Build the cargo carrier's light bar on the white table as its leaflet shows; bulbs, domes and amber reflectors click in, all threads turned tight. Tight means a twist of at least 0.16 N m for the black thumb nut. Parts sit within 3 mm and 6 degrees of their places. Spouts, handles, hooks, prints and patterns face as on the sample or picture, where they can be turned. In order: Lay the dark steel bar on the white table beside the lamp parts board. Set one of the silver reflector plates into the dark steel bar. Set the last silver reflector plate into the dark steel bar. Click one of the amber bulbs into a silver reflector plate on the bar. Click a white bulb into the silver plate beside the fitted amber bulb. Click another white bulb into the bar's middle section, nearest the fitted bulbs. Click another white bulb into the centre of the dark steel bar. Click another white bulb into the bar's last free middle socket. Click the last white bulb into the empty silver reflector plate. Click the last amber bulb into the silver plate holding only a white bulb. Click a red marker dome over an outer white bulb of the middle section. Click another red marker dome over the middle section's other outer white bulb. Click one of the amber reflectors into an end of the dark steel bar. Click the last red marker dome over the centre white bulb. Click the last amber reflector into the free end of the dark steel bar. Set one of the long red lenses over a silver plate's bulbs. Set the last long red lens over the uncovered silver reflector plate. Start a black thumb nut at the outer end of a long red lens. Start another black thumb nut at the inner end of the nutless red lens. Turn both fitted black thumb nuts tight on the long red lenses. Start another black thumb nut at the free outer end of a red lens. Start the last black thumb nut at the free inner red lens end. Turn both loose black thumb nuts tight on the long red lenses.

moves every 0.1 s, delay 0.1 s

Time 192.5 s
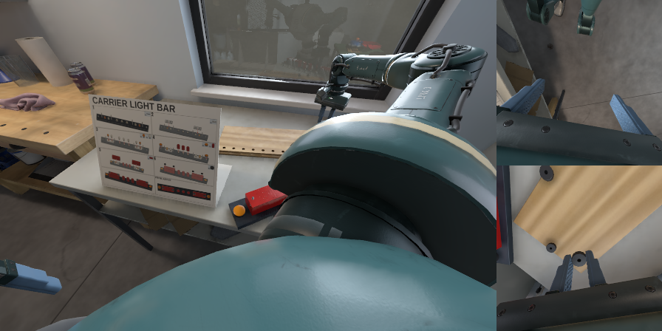C546 R580593400499600501422499563023e589523326 L418576249501600499438500422110e387508181 E448546

R532490454500495500500e522475458
R533491454500495500500e519478457
R533493454499496500500e517485457
R533495454499496500500e515489457
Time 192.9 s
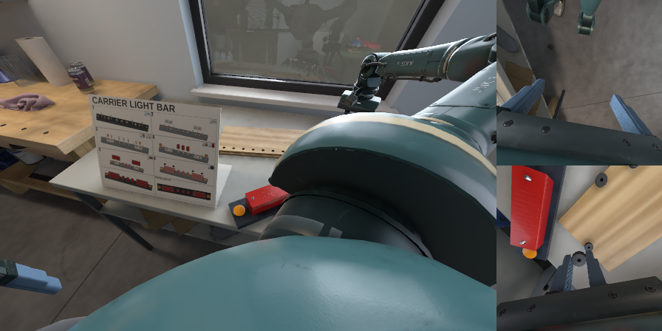C546 R594589381499600501418498557023e597513308 L418576249501600500438500422110e388508181 E448546

R532500456499496500500e511491459
R529502460500496500500
R521506471
R512508482
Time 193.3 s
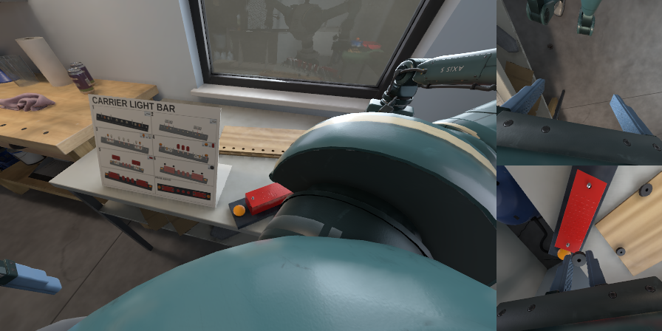C546 R605590365499600501415498553023e601511293 L418575249501600500438500422110e388508181 E448546

R505507493
hold
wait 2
R499500501
R497500502500499500500 B499500498
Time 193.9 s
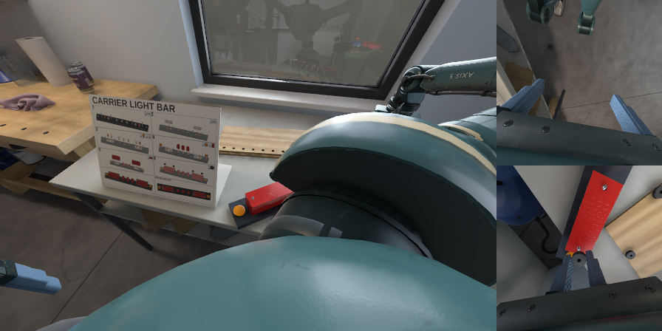C546 R606591363499600501415499553023e601511292 L418575249501600500438500422110e388508181 E448546

R494500504 B499500495
R491500506500498500500 B498500492
R489500509 B498500490
R486499511500498500500 B497500489
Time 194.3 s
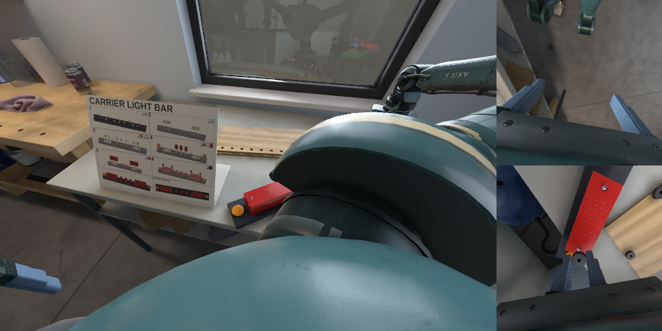C546 R603591365499600501414499551023e601511294 L418575249501600500438500422110e388508181 E448546

R483500512500497500500 B496500487
R481500513500496500500 B496499484
R479500514500496500500 B496499482
R477500515500497500500 B495500480
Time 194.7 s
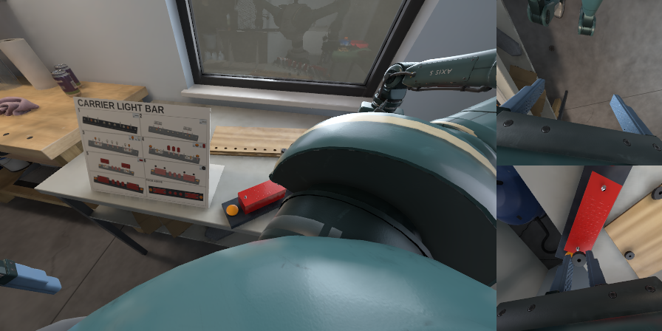C546 R596591370499600501412499548023e600511299 L418575249501600500438500422110e387508182 E448546

R474500516500496500500 B495500479
R473500516500496500500 B495500478
R470501517500495501500 B494500477
R469501518500495501500 B494500476
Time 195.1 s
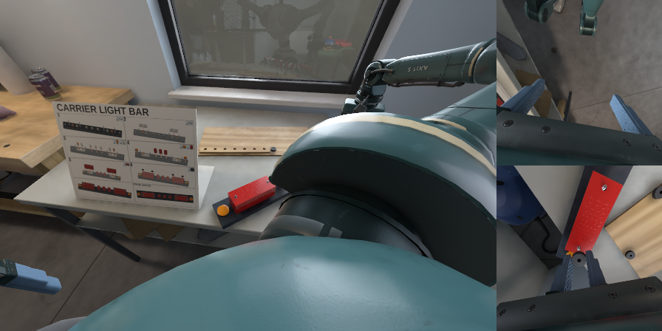C546 R584591377499600500409499542023e597512307 L418575249501600499438500422110e388508181 E448546

R469500517500495500500 B494499476
R469500516500495500500e494509519 B494499476
R468500516500495500500 B494500476
R469500515501495500500 B494500476
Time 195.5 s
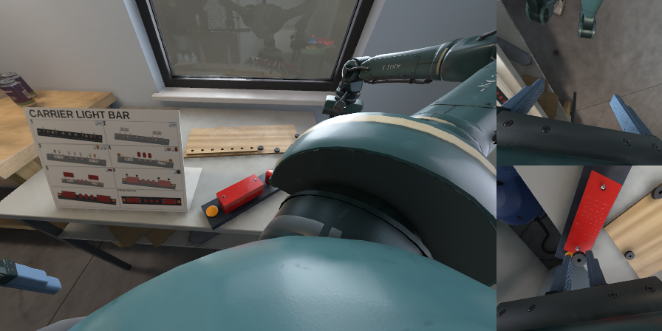C546 R571592384499600500406499535023e594516315 L418576249501600499438500422110e387508181 E448546

R469500514501495500500 B494500476
R469500513500496500500 B494500477
R471500512500496500500 B495500478
R472500510500496500500 B495500479
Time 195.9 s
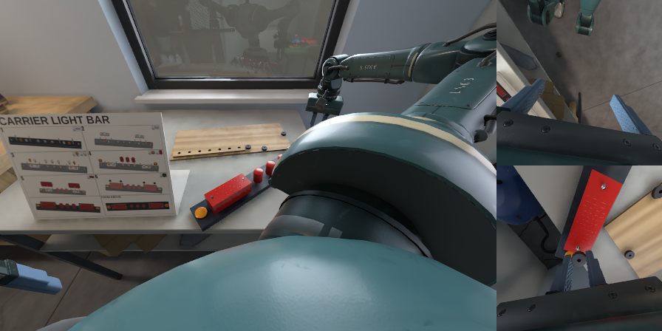C546 R559591389499600500404499530023e591520322 L418576249501600499438500422110e387508182 E448546

R474500510500496500500 B495499481
R476501509500497500500 B496499483
R479501507500497500500 B496500485
R481500506500497501500 B497500486
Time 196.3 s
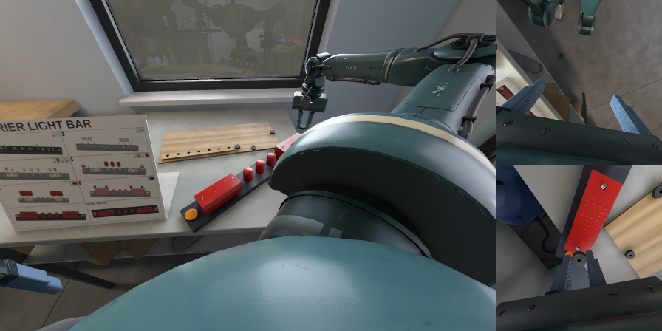C546 R549592393499600500403499524023e587524329 L418576249501600499438500422110e387508181 E448546

R485499504 B497500488
R488500504500498500500 B498500491
R491501503 B498500494
R494500501 B499500496
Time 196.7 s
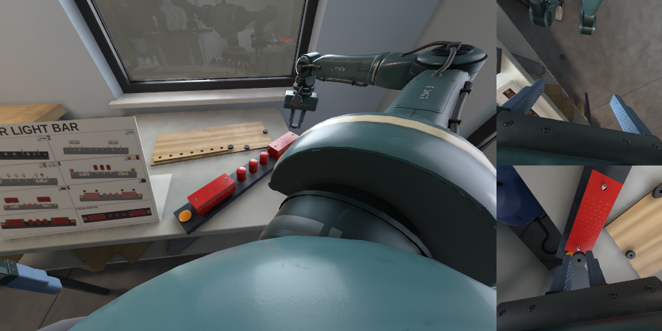C546 R542592395499600500402499521023e584527332 L418576249501600499438500422110e388508181 E448546

R498500501
R497500501500499500500 B500500498
R494500501 B500499497
R491500501500499500500 B500498494
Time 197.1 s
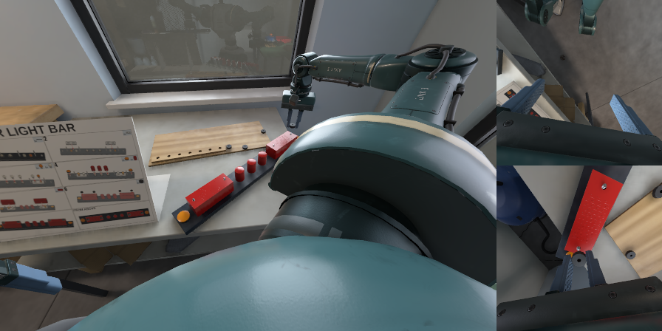C546 R541592395499600500402499520023e584528333 L418576249501600500438500422110e388508181 E448546

R489500501500498500500 B499498492
R486500501500498500500 B499498490
R482500501500497500500 B498497488
R478500501500497500500 B498497485
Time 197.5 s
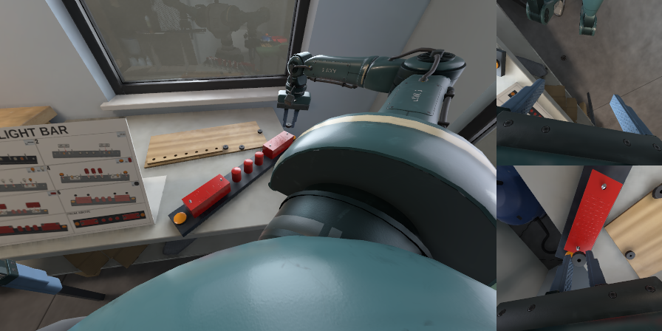C546 R536591395499600500402499518023e582531335 L418576249501600500438500422110e387508182 E448546

R476501502500497500500 B498496483
R473500501500496501500 B499496482
R471500501500496500500 B498495480
R470500501500496500500 B498495479
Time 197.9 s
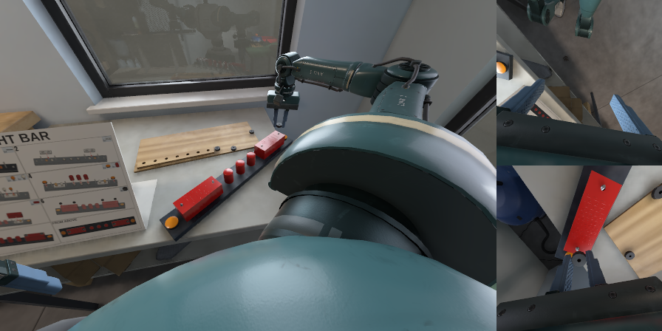C546 R526592396498600500401499512023e577537340 L418576249501600499438500422110e387508182 E448546

R468500501501496500500 B498495477
R466501500500495500500 B498495477
R465501499500495500500 B497495476
R465500498500495500500 B497495476
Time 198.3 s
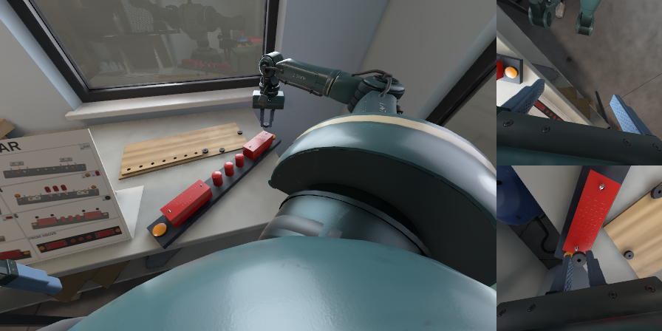C546 R512592396499600500400499506023e568545345 L418576249501600499438500422110e388508182 E448546

R465499497500495501500 B498494475
R465500497500495500500 B498494475
R466501497500495500500 B498494476
R467501495500495500500 B497495477
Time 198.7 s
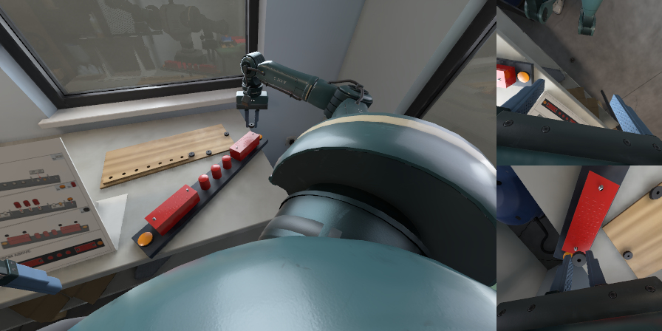C546 R498592395499600500400499499023e557550350 L418576249501600499438500422110e387508182 E448546

R468500495500495500500 B497495477
R468500495500495500500 B498495477
R470500495500496500500 B498495479
R473500495500497500500 B498496481
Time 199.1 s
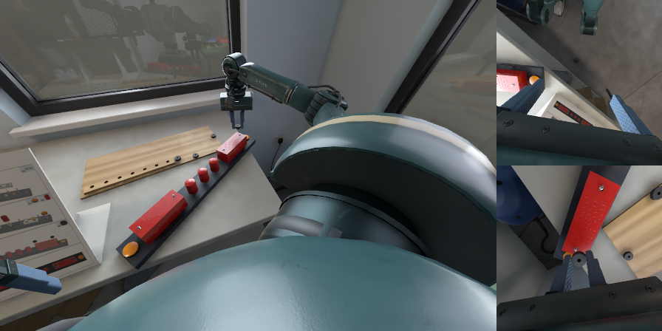C546 R484592393499600500400499492023e546554352 L418576249501600499438500422110e387508182 E448546

R476500495501497500500 B498496482
R479500495501497500500 B499497484
R481500496500497500500 B499497486
R483500496500497500500 B499497488
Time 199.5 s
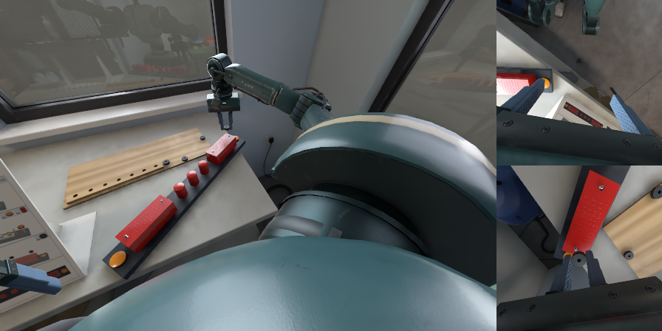C546 R473592390499600500401499487023e537555353 L418576249501600499438500422110e388508181 E448546

R487500497500498500500 B499497490
R490500498500498501500 B499498493
R493500498 B499499495
hold
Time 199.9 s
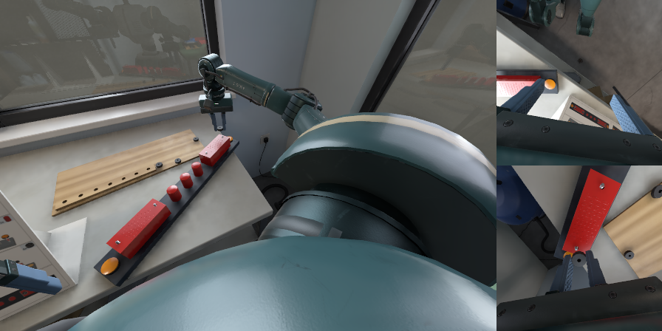C546 R469592389498600500401498484023e534555353 L418576249501600499438500422110e387508181 E448546

R499500498 B500500498
R496500497 B502499494
R492500495500498499500 B503498490
R489500494 B504498488
